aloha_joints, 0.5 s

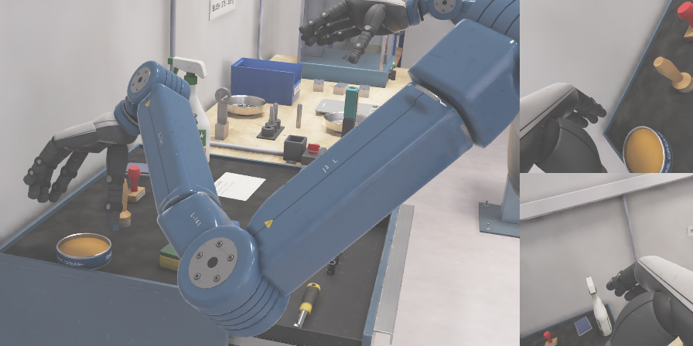R joints 56 37 -50 98 -105 41 -133, 829 -7 1301, -3 81 -58, 97 17 19, 136, tips 21 -15 175, 30 148 177, 6 149 178, -18 150 173, -40 147 146. L joints 9 48 1 108 15 -87 25, 662 644 1069, -10 32 -94, -91 -41 -4, 136, tips 21 15 175, 30 -148 177, 6 -149 178, -18 -150 173, -40 -147 146. Torso joints 572. Camera -553 1012 1631, 79 -49 -36, -50 -86 5
[0.154, 0.835, 0.024, 1.890, 0.259, -1.523, 0.444, 1.00, 0.021, 0.015, 0.175, 0.030, -0.148, 0.177, 0.006, -0.149, 0.178, -0.018, -0.150, 0.173, -0.040, -0.147, 0.146, 0.986, 0.651, -0.868, 1.702, -1.833, 0.707, -2.321, 1.00, 0.021, -0.015, 0.175, 0.030, 0.148, 0.177, 0.006, 0.149, 0.178, -0.018, 0.150, 0.173, -0.040, 0.147, 0.146, 0.572]

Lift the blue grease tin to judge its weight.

[0.181, 0.830, -0.050, 1.853, 0.205, -1.531, 0.423, 1.00, 0.021, 0.015, 0.175, 0.030, -0.148, 0.177, 0.006, -0.149, 0.178, -0.018, -0.150, 0.173, -0.040, -0.147, 0.146, 0.985, 0.652, -0.867, 1.703, -1.833, 0.707, -2.320, 1.00, 0.021, -0.015, 0.175, 0.030, 0.148, 0.177, 0.006, 0.149, 0.178, -0.018, 0.150, 0.173, -0.040, 0.147, 0.146, 0.572]
